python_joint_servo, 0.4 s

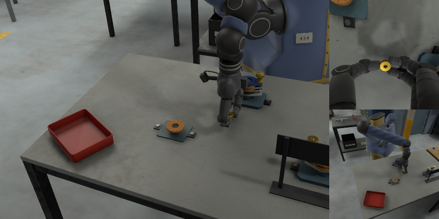R joints -7 134 10 119 -66 37 -13, 567 -505 19, -1 0 -100, -84 54 1, 15, tips 0 -20 158, 15 19 160, -15 18 160. Torso joints 371. Base. Camera 1473 -818 773, -80 10 -59, 19 98 -8
arm.servo_j([-0.125, 2.333, 0.179, 2.085, -1.145, 0.643, -0.225])
arm.gripper.move(0.015)
arm.move_thumb(0.000, -0.020, 0.158)
arm.move_index(0.015, 0.019, 0.160)
arm.move_middle(-0.015, 0.018, 0.160)
torso.move(0.371)
base.move(0.000, 0.000, 0.000)

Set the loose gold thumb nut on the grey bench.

arm.servo_j([-0.142, 2.305, 0.175, 2.103, -1.130, 0.606, -0.157])
arm.gripper.move(0.001)
arm.move_thumb(0.000, -0.016, 0.156)
arm.move_index(0.015, 0.016, 0.158)
arm.move_middle(-0.015, 0.014, 0.158)
base.move(0.000, 0.000, -0.001)
